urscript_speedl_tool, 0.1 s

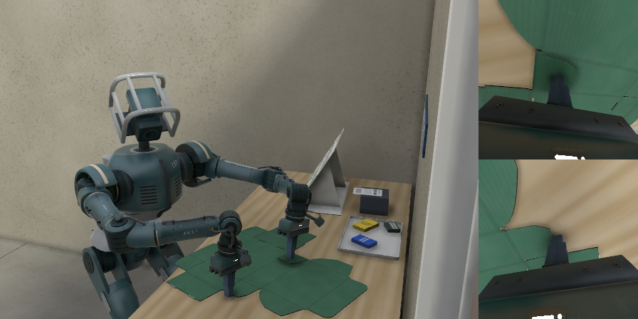R -35 754 1210, -3 100 -5, -69 -5 -72, 0. L 163 747 1418, -11 98 -13, -68 -17 -71, 0. Base. Camera 768, 0 28 96, 100 1 0

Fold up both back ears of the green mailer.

speedl(in_tool([-0.002, -0.017, -0.095, 0.34, 0.04, -0.07]), a=5) # right
rq_move(255) # right
speedl(in_tool([0.000, 0.000, 0.000, 0.00, 0.00, 0.00]), a=5) # left
rq_move(255) # left
set_base([0.000, 0.000, 0.00])
